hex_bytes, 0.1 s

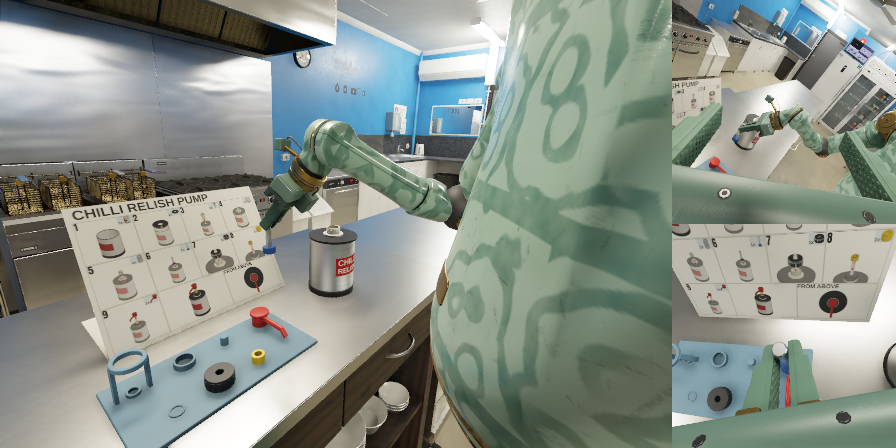R -130 180 620, -58 77 25, 41 1 91, 10. L -259 -134 226, 31 7 95, 90 -34 -27, 110. Base. Camera 422, 1 28 96, 100 -3 0

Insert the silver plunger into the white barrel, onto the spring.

7E49207A67A57E5879FFF800800800800800800000800800800
